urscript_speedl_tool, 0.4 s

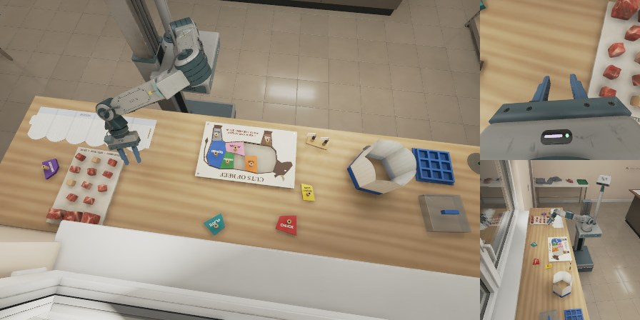R -449 891 321, 12 79 -60, -98 0 -19, 40. Base. Camera 1827, 0 94 34, 100 0 0

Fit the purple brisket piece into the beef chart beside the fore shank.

speedl(in_tool([-0.037, 0.243, -0.025, -0.33, 0.00, 0.46]), a=5)
rq_move(163)
set_base([0.000, 0.000, 0.000])
